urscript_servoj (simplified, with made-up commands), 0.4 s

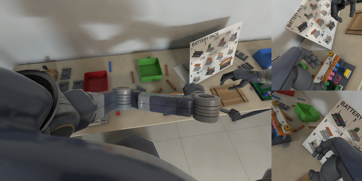R joints 40 72 -82 25 120 -82 -89, 590 -324 992, -9 15 -98, 38 92 11, 32, tips 15 23 124, 24 70 125, 6 70 125, -10 40 66, -22 40 59. L joints -23 41 -54 92 -7 -105 71, 400 -134 1043, 7 0 -100, -100 0 -7, 40, tips 15 -19 124, 24 -74 126, 6 -74 126, -10 -40 66, -21 -39 59. Torso joints 718. Base. Head 22 62. Camera 94 22 1560, 43 18 -88, 37 -93 0
right: servoj([0.6961, 1.2619, -1.4320, 0.4323, 2.0923, -1.4253, -1.5452])
right: rq_move(170)
right: set_thumb([0.015, 0.023, 0.124])
right: set_index([0.024, 0.070, 0.125])
right: set_middle([0.006, 0.070, 0.125])
right: set_ring([-0.010, 0.040, 0.066])
right: set_little([-0.022, 0.040, 0.059])
left: servoj([-0.4027, 0.7242, -0.9497, 1.5995, -0.1184, -1.8357, 1.2338])
left: rq_move(148)
left: set_thumb([0.015, -0.019, 0.124])
left: set_index([0.024, -0.074, 0.126])
left: set_middle([0.006, -0.074, 0.126])
left: set_ring([-0.010, -0.040, 0.066])
left: set_little([-0.021, -0.039, 0.059])
set_torso([0.718])
set_base([0.000, 0.000, 0.0000])
set_head([0.3797, 1.0823])

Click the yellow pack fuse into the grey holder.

halt
